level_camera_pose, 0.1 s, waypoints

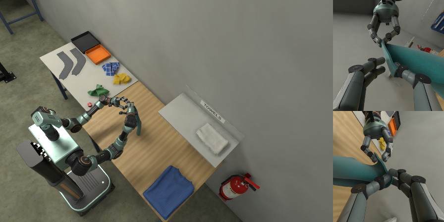R -118 1499 910, -6 50 86, -3 -87 50, 0, tips 0 -4 141, 12 8 144, -12 9 146. L -156 1562 962, 85 -39 -34, 18 84 -51, 15, tips 0 18 145, 12 -15 147, -12 -14 147. Base. Camera 1944, 9 86 50, 99 -10 0
R470875478494550586497413550000t500500500i500500500m500500500 L461890491585461466518584449015t500500500i500500500m500500500 B500500500

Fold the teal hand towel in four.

R470875477t500521486i500480489m500477488 L461891491586461466517584448000t500492501i500510500m500511500
